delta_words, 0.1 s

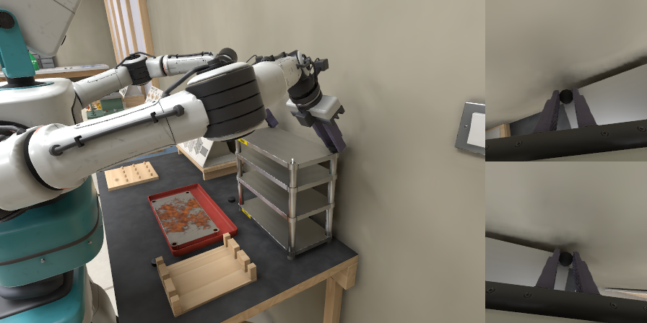R 231 264 727, 51 79 34, 55 0 -83, 27. L 90 265 991, 55 82 15, 27 -1 -96, 27. Base. Camera 582, -2 38 92, 100 5 0

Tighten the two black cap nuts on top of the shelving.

R near 1 cw 20 close 27 L right 1 tipaway 1 cw 20 close 27 B500500500
